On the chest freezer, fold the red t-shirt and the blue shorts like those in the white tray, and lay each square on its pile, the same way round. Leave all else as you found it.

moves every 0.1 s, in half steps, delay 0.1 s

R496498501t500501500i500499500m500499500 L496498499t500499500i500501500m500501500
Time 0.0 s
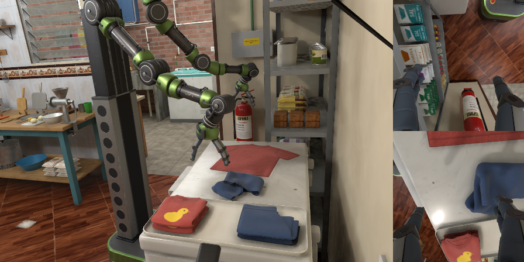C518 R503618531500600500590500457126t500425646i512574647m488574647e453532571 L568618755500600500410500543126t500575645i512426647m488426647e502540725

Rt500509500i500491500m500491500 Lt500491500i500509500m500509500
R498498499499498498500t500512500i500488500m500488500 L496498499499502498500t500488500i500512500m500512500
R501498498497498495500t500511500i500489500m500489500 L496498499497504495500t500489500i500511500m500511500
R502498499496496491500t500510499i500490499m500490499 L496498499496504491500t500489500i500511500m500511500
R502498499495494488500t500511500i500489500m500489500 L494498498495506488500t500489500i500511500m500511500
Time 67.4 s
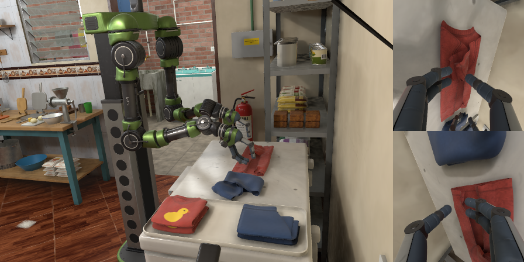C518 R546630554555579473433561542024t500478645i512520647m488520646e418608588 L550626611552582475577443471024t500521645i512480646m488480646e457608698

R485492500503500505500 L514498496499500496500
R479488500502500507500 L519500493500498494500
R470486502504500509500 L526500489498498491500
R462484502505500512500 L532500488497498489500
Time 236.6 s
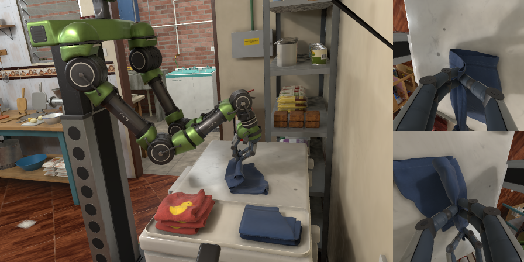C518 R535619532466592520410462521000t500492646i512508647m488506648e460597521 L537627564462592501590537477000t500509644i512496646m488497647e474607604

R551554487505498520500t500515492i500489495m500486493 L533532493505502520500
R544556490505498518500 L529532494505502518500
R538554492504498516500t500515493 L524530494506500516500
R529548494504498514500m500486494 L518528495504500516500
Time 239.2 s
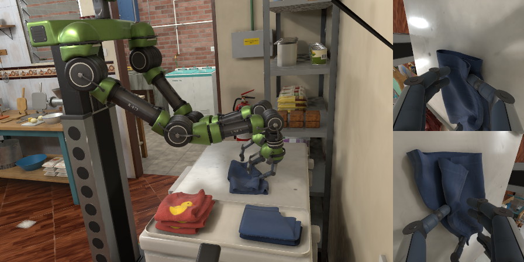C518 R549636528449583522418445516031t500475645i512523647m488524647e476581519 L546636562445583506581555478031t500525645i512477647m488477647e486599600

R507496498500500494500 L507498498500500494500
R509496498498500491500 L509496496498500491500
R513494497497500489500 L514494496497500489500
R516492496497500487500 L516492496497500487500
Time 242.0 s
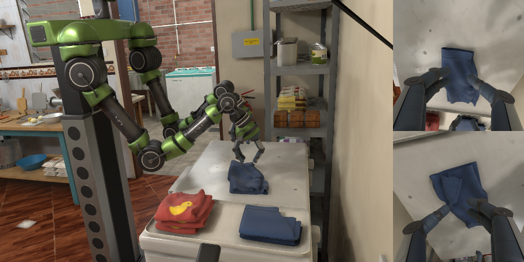C518 R541616522503599512408498539031t500475645i512523647m488524647e449605520 L541614566498600492598500479031t500524645i512477647m488477647e465611608

hold
hold
hold
R496500501t500504500i500496500m500496500
R492504500499500498500t500505500i500495500m500495500
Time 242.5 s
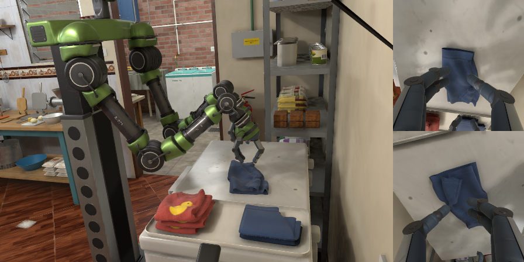C518 R541616522503599512408498540031t500475645i512523647m488524647e449605520 L541614566498600492598500479031t500524645i512477647m488477647e465611608

R487512501497502497500m500495500
R484518500493504496500t500503499i500497499m500497499
R479526500491506495500t500509497i500493498m500493498
R477532500491506495500t500503499i500498499m500498499
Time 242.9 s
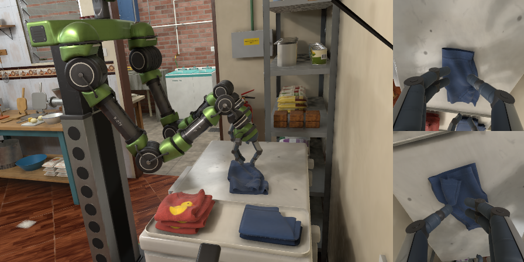C518 R539618522504599510409499540022t500480645i512519646m488519647e446606521 L541614566498600492598500479031t500524645i512477647m488477647e465611608

R475538501491508495500t500506498i500496499m500495499
R477538502490508493500t500496502i500503501m500502501
R481538501490508493500
R485540500490508493500m500503501
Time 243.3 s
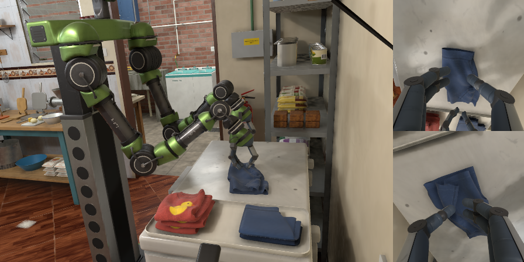C518 R536624522507600505410504544013t500485644i512515645m488515645e440609522 L541614566498600492598500479031t500524645i512477647m488477647e465611608

R489540501491506495500i500501501
R494542500493504496500
R496542501
R496542499
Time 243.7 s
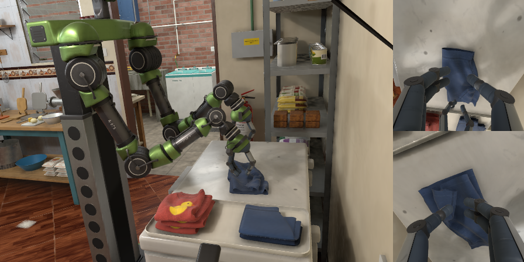C518 R534630522510599499412509547019t500481645i512518647m488517646e434611522 L541614566498600492598500479031t500524645i512477647m488477647e465611608

R498540501
R498536501
R498532501
R498526499
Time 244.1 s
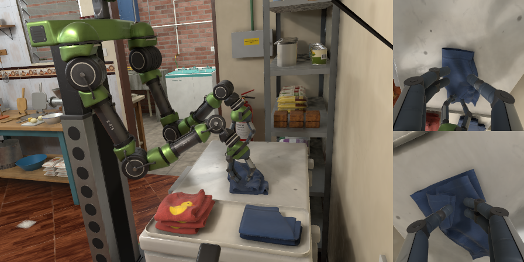C518 R534637522511599498412510547019t500481646i512518647m488517646e432612522 L541614566498600492598500479031t500524645i512477647m488477647e465611608

R498520499
R498514499
hold
R498504499
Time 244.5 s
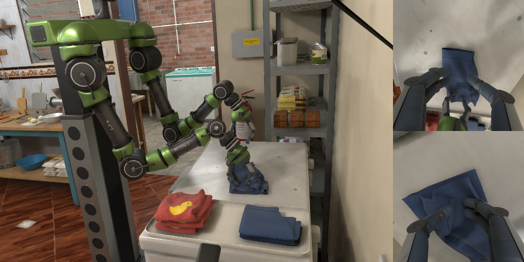C518 R534641522511599498412510547019t500481646i512518647m488517646e430612522 L541614566498600492598500479031t500524645i512477647m488477647e465611608

R498504499
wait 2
R501504498t500491500i500510500m500510500
R503506497t500480499i500521500m500521500
R505506497t500474498i500528499m500527499
